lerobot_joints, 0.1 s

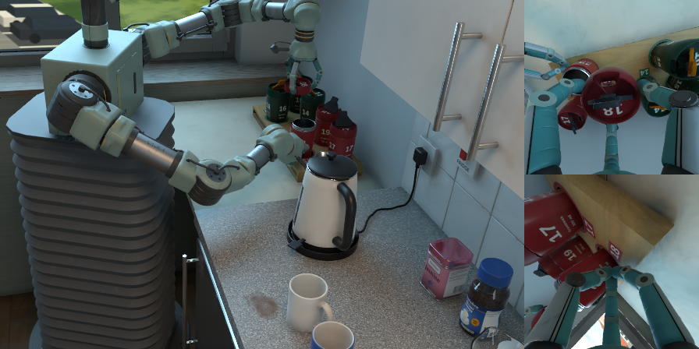R joints 62 3 -73 74 -121 47 34, 565 224 919, 22 80 -56, -91 -4 -41, 0, tips 0 -7 146, 6 4 147, -7 4 146. L joints 106 50 -93 80 -126 125 118, 544 373 1089, 0 0 -100, -67 74 0, 77, tips 0 48 146, 43 -25 146, -37 -21 146. Torso joints 380. Base. Camera 628 -1462 1827, -8 86 -51, 99 14 6
{"right_j1.pos": 62.4, "right_j2.pos": 3.3, "right_j3.pos": -73.2, "right_j4.pos": 74.5, "right_j5.pos": -121.3, "right_j6.pos": 46.9, "right_j7.pos": 33.6, "right_grip.pos": 0, "right_thumb_x.pos": 0.0, "right_thumb_y.pos": -7.3, "right_thumb_z.pos": 146.1, "right_index_x.pos": 6.2, "right_index_y.pos": 4.4, "right_index_z.pos": 147.2, "right_middle_x.pos": -6.9, "right_middle_y.pos": 4.0, "right_middle_z.pos": 146.1, "left_j1.pos": 105.9, "left_j2.pos": 50.4, "left_j3.pos": -93.1, "left_j4.pos": 79.5, "left_j5.pos": -126.2, "left_j6.pos": 125.5, "left_j7.pos": 117.8, "left_grip.pos": 54, "left_thumb_x.pos": 0.0, "left_thumb_y.pos": 48.3, "left_thumb_z.pos": 146.2, "left_index_x.pos": 42.6, "left_index_y.pos": -25.1, "left_index_z.pos": 146.3, "left_middle_x.pos": -36.7, "left_middle_y.pos": -21.2, "left_middle_z.pos": 145.9, "t1.pos": 379.9, "forward.pos": 0.0, "left.pos": 0.0, "turn_left.pos": 0.0}

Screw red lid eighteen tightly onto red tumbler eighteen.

{"right_j1.pos": 62.4, "right_j2.pos": 3.3, "right_j3.pos": -73.2, "right_j4.pos": 74.5, "right_j5.pos": -121.4, "right_j6.pos": 46.9, "right_j7.pos": 33.7, "right_grip.pos": 0, "right_thumb_x.pos": 0.0, "right_thumb_y.pos": -3.8, "right_thumb_z.pos": 144.5, "right_index_x.pos": 1.7, "right_index_y.pos": 1.9, "right_index_z.pos": 144.8, "right_middle_x.pos": -2.9, "right_middle_y.pos": 0.9, "right_middle_z.pos": 143.8, "left_j1.pos": 99.7, "left_j2.pos": 43.0, "left_j3.pos": -88.2, "left_j4.pos": 77.4, "left_j5.pos": -128.4, "left_j6.pos": 124.0, "left_j7.pos": 138.9, "left_grip.pos": 44, "left_thumb_x.pos": 0.0, "left_thumb_y.pos": 17.6, "left_thumb_z.pos": 138.4, "left_index_x.pos": 4.6, "left_index_y.pos": -2.0, "left_index_z.pos": 132.3, "left_middle_x.pos": -0.3, "left_middle_y.pos": -0.6, "left_middle_z.pos": 129.3, "t1.pos": 379.9, "forward.pos": 0.0, "left.pos": 0.0, "turn_left.pos": 0.0}
